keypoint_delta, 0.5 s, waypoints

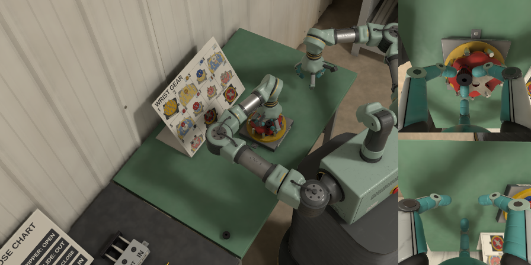R 299 1551 1283, 0 100 0, -89 0 -45, 56, tips 0 -35 137, 31 18 137, -31 18 137. L 113 1589 1094, -1 100 -2, -100 -1 4, 32, tips 0 24 133, 21 -12 132, -21 -12 132. Base. Camera 1676, -9 82 56, 99 11 0

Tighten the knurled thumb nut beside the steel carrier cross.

R500500500496500498504500502t500500500i500500500m500500500 L500500501535500453465501544t500495500i497502500m503502500 B500500500
